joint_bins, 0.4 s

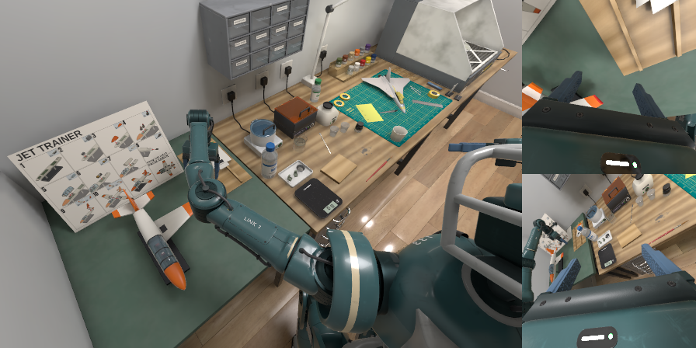R joints 54 42 -12 126 -94 89 37, 429 -145 1109, 48 70 -53, 56 -71 -43, 110. L joints 91 67 -91 51 -96 104 -14, 421 613 886, -26 4 -97, 3 -100 -5, 92. Torso joints 312. Base. Camera -105 364 1582, 62 4 -78, 10 -99 2

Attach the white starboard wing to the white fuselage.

128 128 128 128 128 128 128 255 128 121 126 125 122 126 96 213 128 128 128 128
